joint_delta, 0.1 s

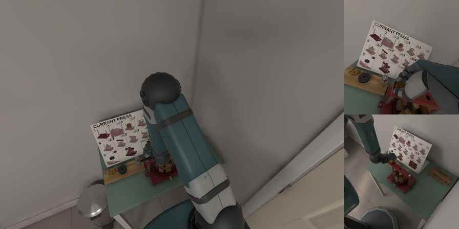R joints -9 46 135 -42 27, 482 100 204, 6 29 -96, 98 -21 0, 18, tips 16 32 124, 24 63 124, 7 69 125. Torso joints 842. Base. Camera 14 144 1014, 64 -26 -72, -38 -93 0

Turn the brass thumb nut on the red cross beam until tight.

R496492492527448501t500498500i500502500m500502500 B500500500
